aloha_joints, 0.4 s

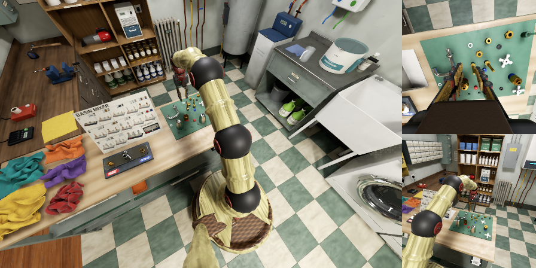R joints 0 40 16 62 1 63 0, 770 9 139, -2 1 -100, 0 -100 -1, 34. Torso joints 245. Base. Camera 43 166 860, 46 -19 -87, -38 -93 0
[-0.007, 0.701, 0.277, 1.079, 0.012, 1.096, 0.003, 0.26, 0.245, 0.000, 0.000, 0.000]

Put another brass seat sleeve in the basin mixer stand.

[0.075, 0.953, 0.168, 0.806, 0.004, 1.216, -0.075, 0.26, 0.245, 0.000, 0.000, 0.000]
